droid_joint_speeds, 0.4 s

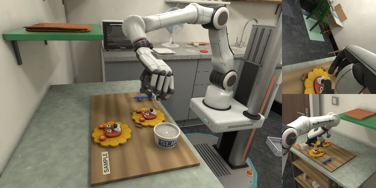R joints -13 21 80 6 106 -160, 564 264 86, 18 17 -97, -65 76 1, 8, tips 25 46 155, 25 88 157, 9 62 105, -14 57 93, -30 55 85. Torso joints 326. Base. Camera 745 836 391, -20 -88 -43, -98 21 4

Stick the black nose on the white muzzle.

[0.21, -0.49, 0.45, 0.16, -0.26, 0.40, 0.76, -0.008, -0.039, 0.015, -0.008, 0.040, 0.015, 0.000, 0.000, 0.000, 0.000, 0.000, 0.000, 0.000, 0.000, 0.000, 0.000, 0.000, 0.000, 0.000]
